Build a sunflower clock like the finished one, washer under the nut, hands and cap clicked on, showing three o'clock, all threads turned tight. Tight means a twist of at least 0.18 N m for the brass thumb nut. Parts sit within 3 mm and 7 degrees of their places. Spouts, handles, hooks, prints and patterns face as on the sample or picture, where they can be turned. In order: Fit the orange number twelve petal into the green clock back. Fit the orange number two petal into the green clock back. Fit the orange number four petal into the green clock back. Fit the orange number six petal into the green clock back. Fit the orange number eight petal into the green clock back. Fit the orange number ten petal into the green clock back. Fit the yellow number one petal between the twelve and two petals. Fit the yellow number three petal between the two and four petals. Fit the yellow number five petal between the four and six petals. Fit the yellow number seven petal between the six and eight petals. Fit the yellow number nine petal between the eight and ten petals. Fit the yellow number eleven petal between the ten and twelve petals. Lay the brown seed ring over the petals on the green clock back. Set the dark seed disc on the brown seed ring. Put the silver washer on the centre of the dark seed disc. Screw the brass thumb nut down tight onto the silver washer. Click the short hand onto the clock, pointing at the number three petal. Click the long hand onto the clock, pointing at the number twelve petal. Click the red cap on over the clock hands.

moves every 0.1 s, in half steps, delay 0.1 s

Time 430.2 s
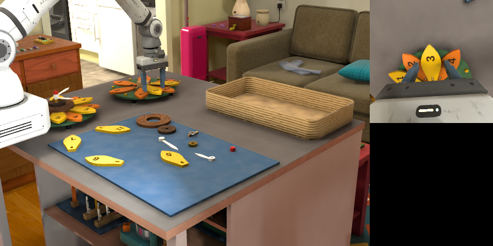C521 R468643718500600500414500449066e421521668

R506486450
R511494424
R514496406500498500500
R515498395
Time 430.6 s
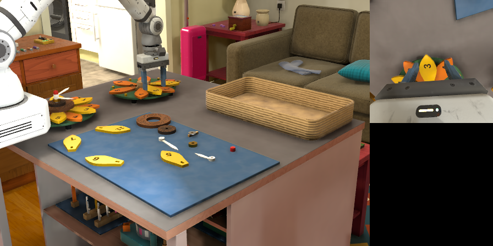C521 R470639708500600500414500449066e422516662

R515500389500498500500
R517500389498498501500
R515498387498498501500
R515500387
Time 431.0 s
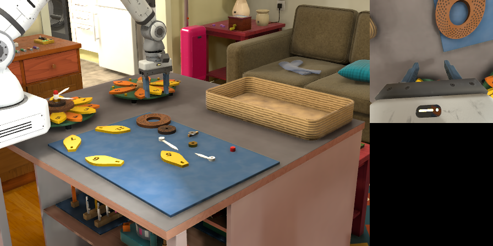C521 R473639685500600500415500447066e425509651

R515500389500498500500
R517500389
R517498389498498501500
R515498387
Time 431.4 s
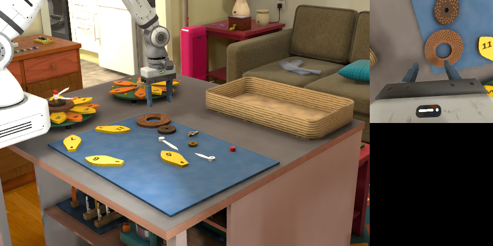C521 R477639661500600501416500446066e428505637

R515500387499498498500
R515500389499498498500
R515500389498498501500
R515500387498498501500
